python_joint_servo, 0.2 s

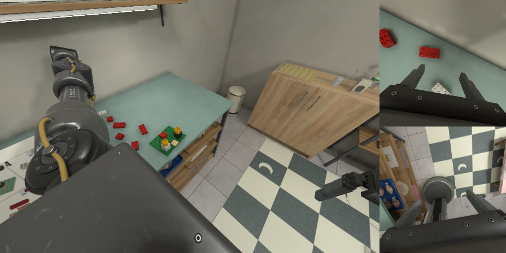R joints 126 30 -86 138 -78 36 -157, 347 -154 274, 1 0 -100, 0 -100 0, 110. L joints 100 78 -120 6 -73 10 -58, 186 964 82, -7 30 -95, 98 17 -2, 84. Torso joints 666. Base. Head 40 47. Camera 109 75 562, 52 43 -74, 64 -77 1
right.servo_j([2.202, 0.529, -1.509, 2.411, -1.369, 0.632, -2.742])
right.gripper.move(0.110)
left.servo_j([1.738, 1.359, -2.095, 0.112, -1.280, 0.177, -1.010])
left.gripper.move(0.084)
torso.move(0.666)
base.move(0.000, 0.000, 0.000)
head.move(0.698, 0.819)

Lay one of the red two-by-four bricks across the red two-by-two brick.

right.servo_j([2.208, 0.526, -1.501, 2.422, -1.363, 0.638, -2.724])
left.servo_j([1.576, 1.398, -2.299, 0.102, -1.141, 0.476, -0.798])
